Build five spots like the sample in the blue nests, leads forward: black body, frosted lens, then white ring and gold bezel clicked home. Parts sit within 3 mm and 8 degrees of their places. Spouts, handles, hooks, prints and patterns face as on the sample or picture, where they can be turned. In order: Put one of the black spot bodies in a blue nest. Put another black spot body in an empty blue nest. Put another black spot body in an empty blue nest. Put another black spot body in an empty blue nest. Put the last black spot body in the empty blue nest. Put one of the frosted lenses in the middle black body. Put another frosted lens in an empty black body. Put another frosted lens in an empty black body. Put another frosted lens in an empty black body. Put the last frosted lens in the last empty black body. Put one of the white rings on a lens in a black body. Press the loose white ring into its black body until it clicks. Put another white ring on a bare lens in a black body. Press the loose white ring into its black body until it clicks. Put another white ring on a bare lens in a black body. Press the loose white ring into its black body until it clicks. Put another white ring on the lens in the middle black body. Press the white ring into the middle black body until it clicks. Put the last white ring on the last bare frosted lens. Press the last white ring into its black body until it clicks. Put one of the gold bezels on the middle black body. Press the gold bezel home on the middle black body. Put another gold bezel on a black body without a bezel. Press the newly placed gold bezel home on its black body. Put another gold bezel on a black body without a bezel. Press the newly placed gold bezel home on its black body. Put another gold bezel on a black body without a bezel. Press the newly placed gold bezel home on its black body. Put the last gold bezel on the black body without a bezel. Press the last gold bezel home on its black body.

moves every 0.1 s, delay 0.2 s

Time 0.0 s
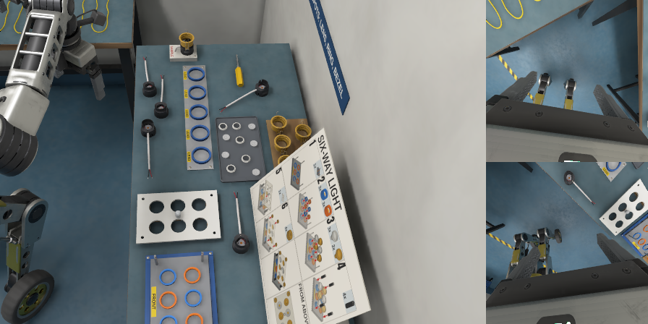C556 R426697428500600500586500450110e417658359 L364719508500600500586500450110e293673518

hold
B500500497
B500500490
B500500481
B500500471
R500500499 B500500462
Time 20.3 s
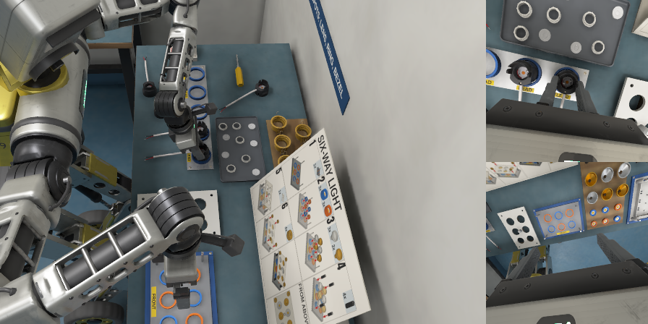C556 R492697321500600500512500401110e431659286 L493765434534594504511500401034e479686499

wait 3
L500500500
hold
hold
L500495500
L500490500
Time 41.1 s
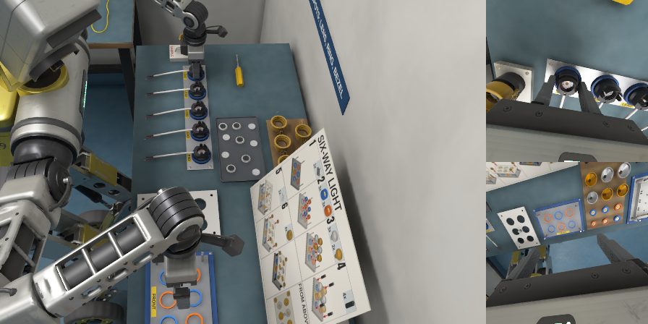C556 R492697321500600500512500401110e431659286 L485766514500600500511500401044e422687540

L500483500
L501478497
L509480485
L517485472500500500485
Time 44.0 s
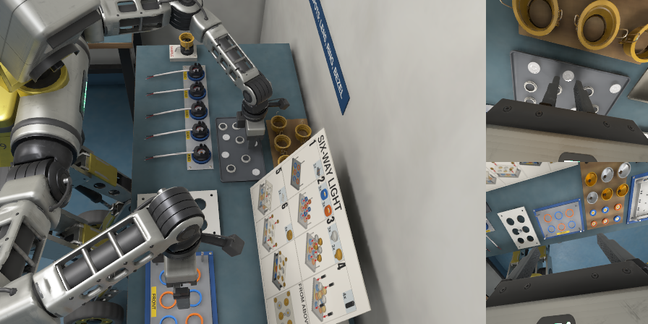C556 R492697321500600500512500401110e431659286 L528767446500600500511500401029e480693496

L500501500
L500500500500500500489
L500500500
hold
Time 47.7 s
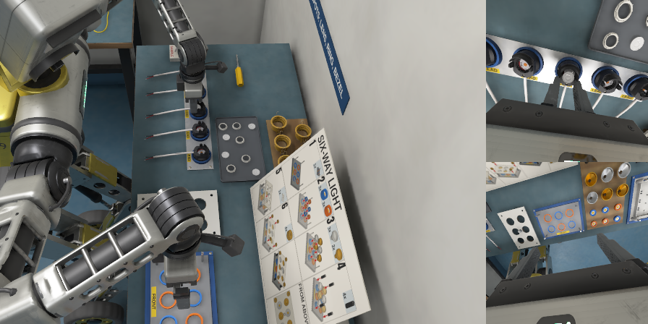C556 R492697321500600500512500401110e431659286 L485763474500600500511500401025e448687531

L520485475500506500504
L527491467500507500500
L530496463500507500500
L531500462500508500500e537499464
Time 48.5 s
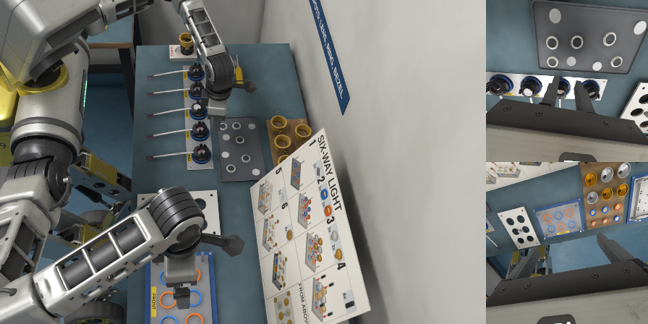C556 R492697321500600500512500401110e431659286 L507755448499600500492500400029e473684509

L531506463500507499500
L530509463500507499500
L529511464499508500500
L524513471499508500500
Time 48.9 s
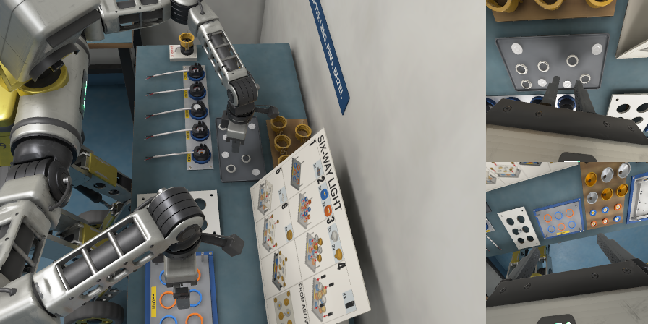C556 R492697321500600500512500401110e431659286 L521758432500600500481500402029e482688490

L518515480500507499500
L510510491
L503503498
hold
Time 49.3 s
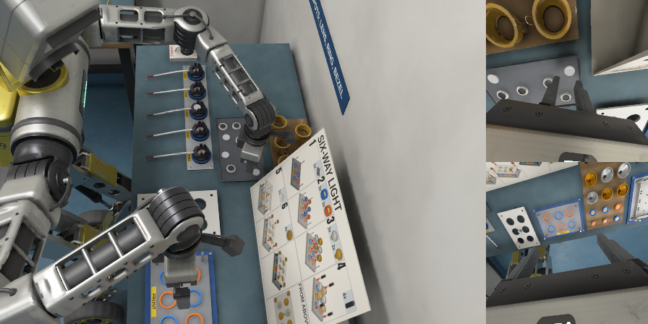C556 R492697321500600500512500401110e431659286 L529764422499600500472500404029e485693477

hold
L501507500
L501513500
L500512500
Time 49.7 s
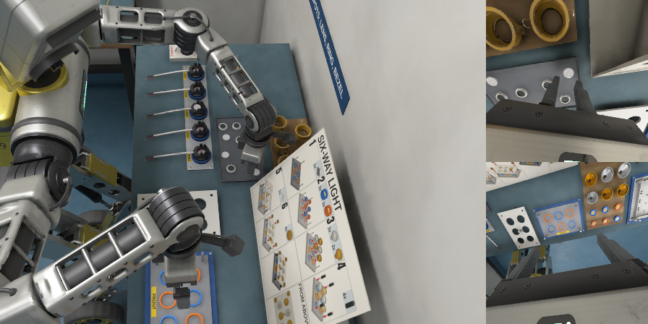C556 R492697321500600500512500401110e431659286 L530765422500600500472500404029e485694477

L500507500e501500497
L500504500
hold
hold
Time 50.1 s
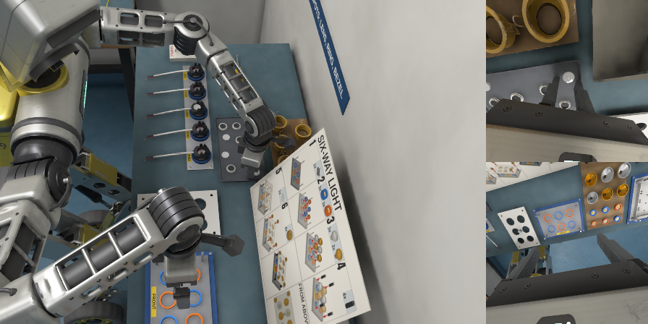C556 R492697321500600500512500401110e431659286 L530769422500600500472500404029e485695476

L500500500500500500489
hold
hold
hold
hold
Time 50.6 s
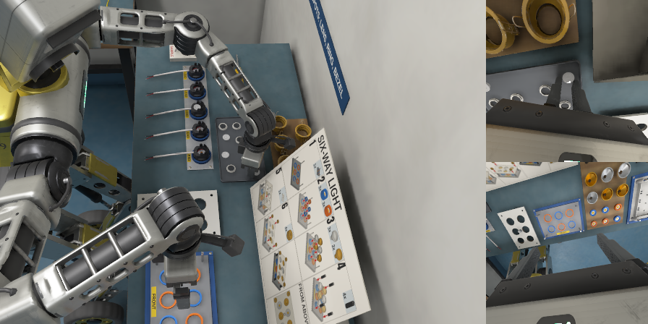C556 R492697321500600500512500401110e431659286 L530769422500600500472500404020e485695476

hold
L500494500
L498487500
L488481504500496500500
L476478507500491500500
L467480511500490500500
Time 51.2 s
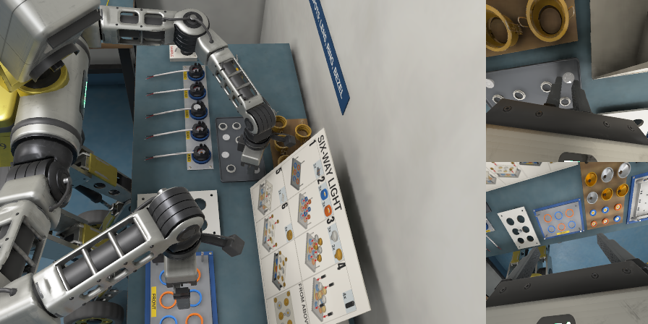C556 R492697321500600500512500401110e431659286 L529765422500600500473500404020e485693477

L461484512500490500500
L458488513500490501500e492487529
L456491513500489501500
L456495513500489501500
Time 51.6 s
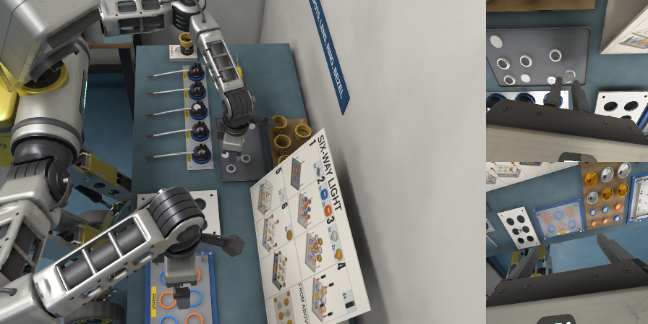C556 R492697321500600500512500401110e431659286 L511756428500600500489500401020e482686492

L457499513500490501500
L463505512500490500500
L472511509500490500500
L486515504500494501500
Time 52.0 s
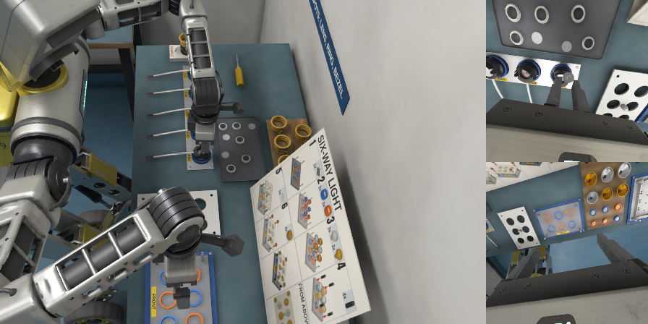C556 R492697321500600500512500401110e431659286 L493756433501600500506500400020e477685502

L497516501
L502514500e501505498
L502510500e501501499
L501505500
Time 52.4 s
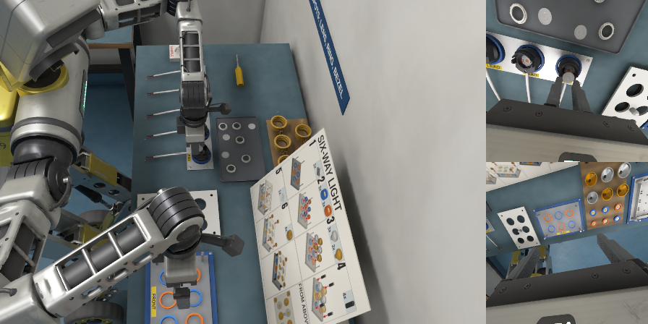C556 R492697321500600500512500401110e431659286 L489761434500600500511500401020e477688503

hold
hold
hold
L500500500500500500505
hold
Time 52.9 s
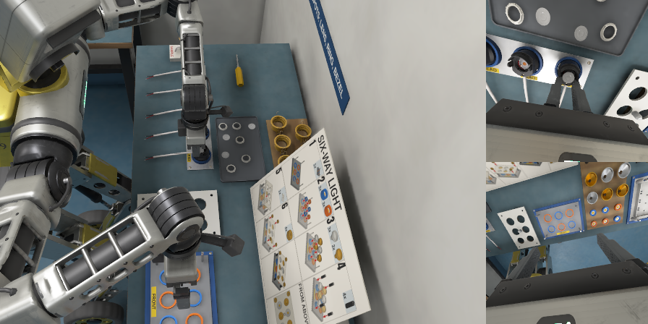C556 R492697321500600500512500401110e431659286 L490763434500600500511500401020e477688502

hold
hold
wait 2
L499490500
L500482500
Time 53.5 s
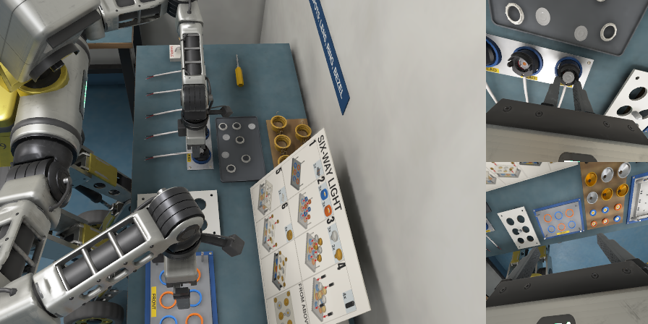C556 R492697321500600500512500401110e431659286 L490763434500600500511500401025e477688502

L512484501
L525492501500500500504
L533502501
L535511501
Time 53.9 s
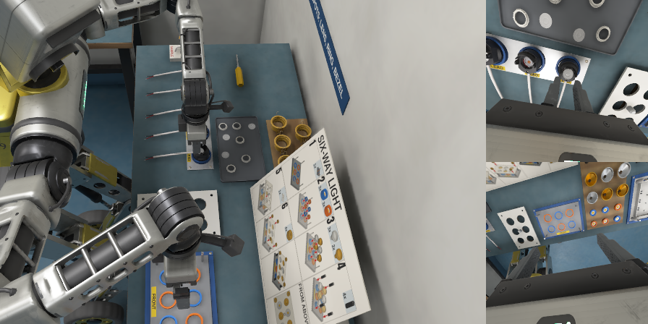C556 R492697321500600500512500401110e431659286 L493757434500600500511500401025e477686502

L528516501
L519516501
L510510500
hold
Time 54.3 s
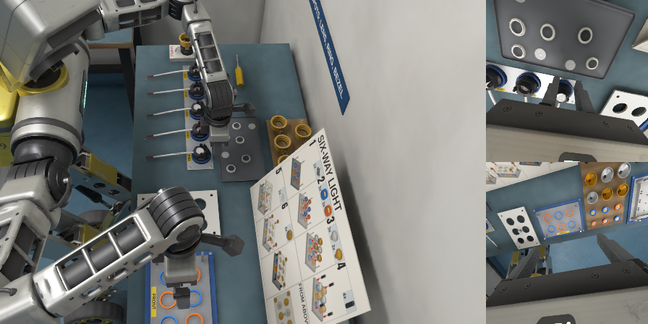C556 R492697321500600500512500401110e431659286 L506762435500600500511500401029e479690499

hold
hold
L500507500
L500513500e501504497
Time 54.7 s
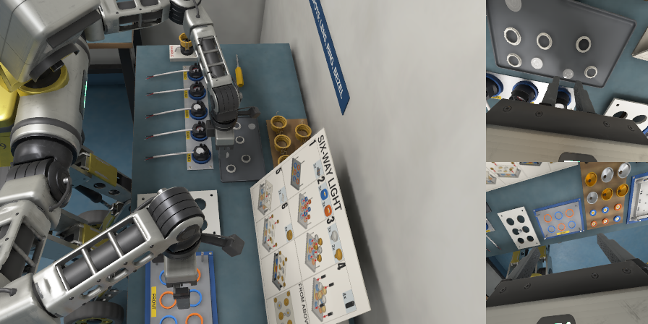C556 R492697321500600500512500401110e431659286 L508764435500600500511500401029e479690498

L499512500
L500507499
hold
L500501500
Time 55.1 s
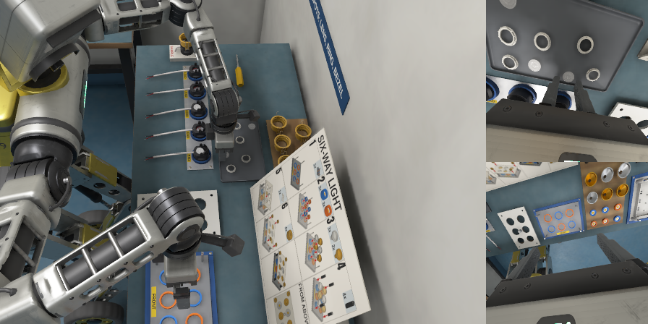C556 R492697321500600500512500401110e431659286 L508768435500600500511500401029e479691498

L500500500500500500489
hold
hold
hold
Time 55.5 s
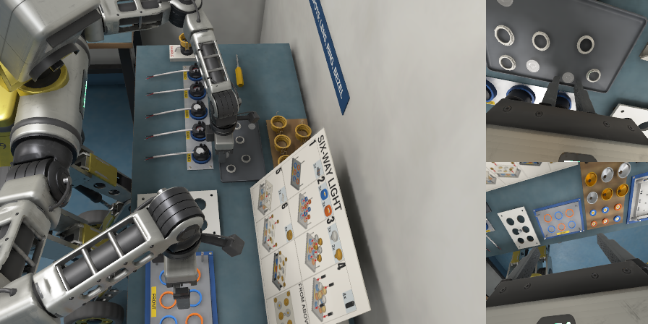C556 R492697321500600500512500401110e431659286 L508769435500600500511500401020e479692497

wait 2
L500494500
L499486501
L495474505
L489466510
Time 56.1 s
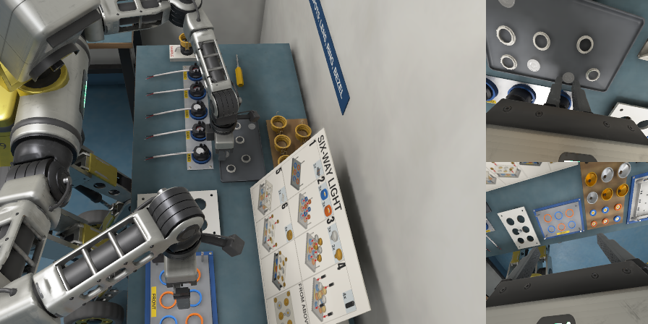C556 R492697321500600500512500401110e431659286 L508767435500600500511500401020e479691497

L480466519
L472473527e481480531
L467486532e476487535
L465499532
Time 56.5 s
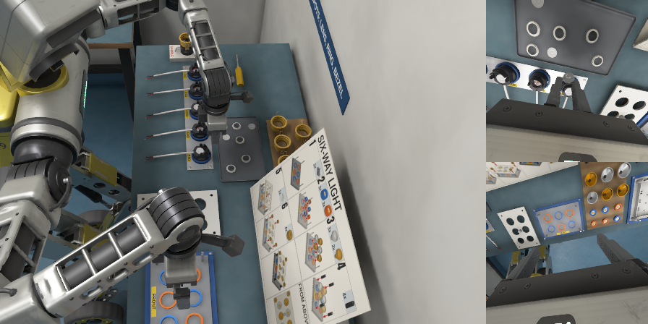C556 R492697321500600500512500401110e431659286 L499752442501600500511500401020e473682508

L472514525
L482524517
L493524508
L500518503
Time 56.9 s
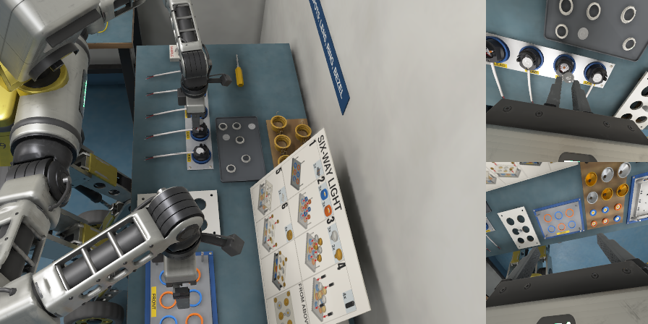C556 R492697321500600500512500401110e431659286 L488755453500600500511500401020e465683518

L503513500
L502510500
hold
L500501500
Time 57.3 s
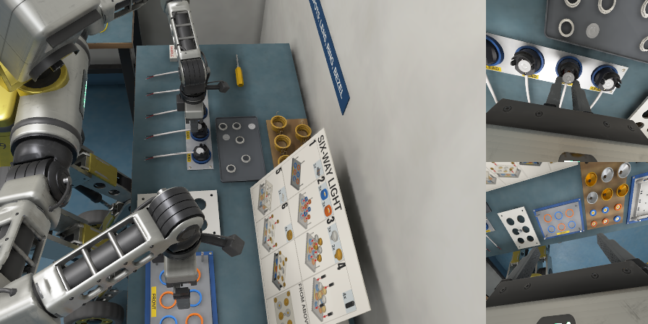C556 R492697321500600500512500401110e431659286 L487763454500600500511500401020e464688519

L500500500
hold
L500500500500500500505
hold
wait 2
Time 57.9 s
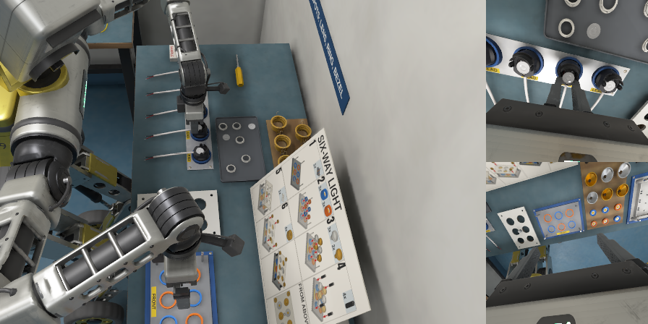C556 R492697321500600500512500401110e431659286 L487763454500600500511500401022e464688519

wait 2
L499490500
L501482499
L514483497
L528490495500500500504e510493489
